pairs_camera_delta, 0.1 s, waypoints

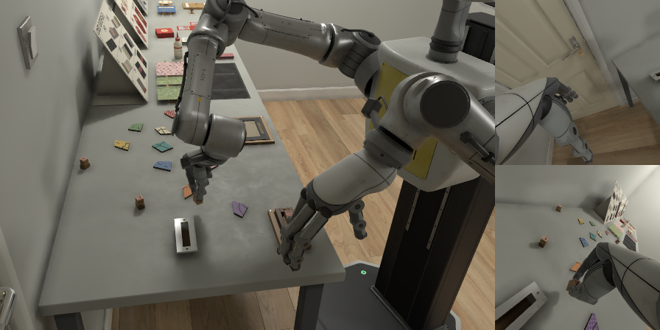R -121 65 1089, -4 84 54, -50 -49 72, 3, tips 16 35 134, 17 62 136, 7 47 74, -11 44 66. L 110 107 655, -4 84 54, 91 -20 37, 104, tips 9 10 133, 25 -112 135, 6 -113 135, -11 -113 131. Base. Camera 705, 4 -84 -54

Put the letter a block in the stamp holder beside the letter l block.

R: position x=+49 y=-29 z=-27 rotation rx=-2.7 ry=+20.7 rz=+12.4 grip=-3 thumb thumb_x=+1 thumb_y=+11 thumb_z=-3 index index_x=+2 index_y=-12 index_z=-4 middle middle_x=+0 middle_y=+0 middle_z=-5 ring ring_x=+0 ring_y=+2 ring_z=-5 | L: position x=+0 y=+0 z=+0 rotation rx=-0.1 ry=+0.0 rz=+0.0 | base forward=+0 left=+0 turn_left=+0.0
